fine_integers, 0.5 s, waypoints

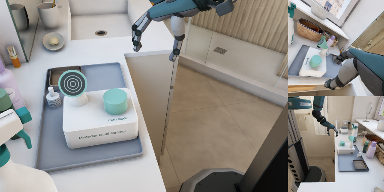R 424 -65 1059, 17 6 -98, 92 -36 14, 70, tips 15 6 125, 24 90 126, 6 90 125. Base. Camera 498 416 1344, -8 -75 -66, -100 7 4
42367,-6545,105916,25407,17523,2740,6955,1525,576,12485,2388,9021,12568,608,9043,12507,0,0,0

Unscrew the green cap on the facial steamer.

49886,-1994,104761,24678,18148,4545,7480,1526,177,12494,2389,9223,12565,608,9143,12507,-12,0,0
